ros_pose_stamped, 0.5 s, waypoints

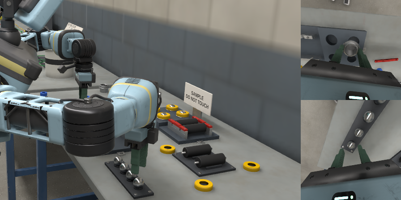R 460 -260 76, -1 -1 -100, 62 79 -1, 42. L 382 273 103, 0 -1 -100, -1 100 -1, 43. Base. Camera 164 -1235 564, 30 91 -28, 95 -29 6
right_pose: {position: {x: 0.4601, y: -0.2604, z: 0.0764}, orientation: {x: -0.326, y: -0.945, z: 0.005, w: 0.005}}
right_gripper: {position: 0.0418}
left_pose: {position: {x: 0.3819, y: 0.2727, z: 0.1032}, orientation: {x: 0.006, y: -1.000, z: 0.007, w: 0.002}}
left_gripper: {position: 0.0433}
base: {forward: 0.0000, left: 0.0000, turn_left: 0.000}

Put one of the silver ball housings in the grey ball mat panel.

right_pose: {position: {x: 0.4596, y: -0.2609, z: 0.0753}, orientation: {x: -0.326, y: -0.945, z: 0.006, w: 0.005}}
left_pose: {position: {x: 0.3772, y: 0.2846, z: 0.0852}, orientation: {x: 0.002, y: -1.000, z: 0.006, w: 0.006}}
left_gripper: {position: 0.0334}
